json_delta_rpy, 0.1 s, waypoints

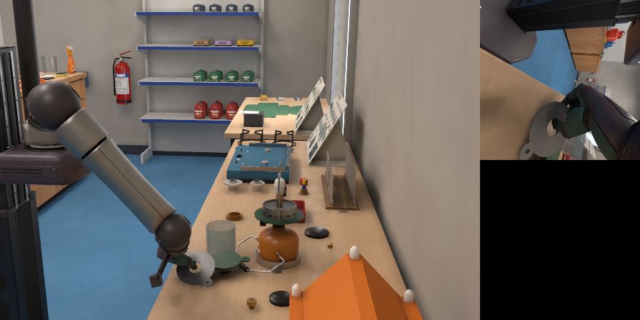R 442 -124 25, 47 58 -67, -83 54 -11, 4, tips 16 33 124, 16 59 124, 7 44 68, -10 41 60, -21 40 54. Base. Camera 679 -1325 632, -9 96 -27, 100 9 0

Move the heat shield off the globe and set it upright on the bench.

{"arm": {"position": {"x": 0.6, "y": -6.3, "z": 12.4}, "rotation": {"roll": 0.4, "pitch": 0.0, "yaw": 0.1}, "grip": 0.02, "thumb": {"thumb_x": -0.3, "thumb_y": 0.8, "thumb_z": -0.3}, "index": {"index_x": -0.1, "index_y": -0.5, "index_z": -0.1}, "middle": {"middle_x": -0.1, "middle_y": -0.1, "middle_z": -0.7}, "ring": {"ring_x": 0.4, "ring_y": -0.5, "ring_z": 0.9}, "little": {"little_x": 0.4, "little_y": -0.2, "little_z": -0.1}}, "base": {"forward": 0.1, "left": 0.0, "turn_left": 0.0}}
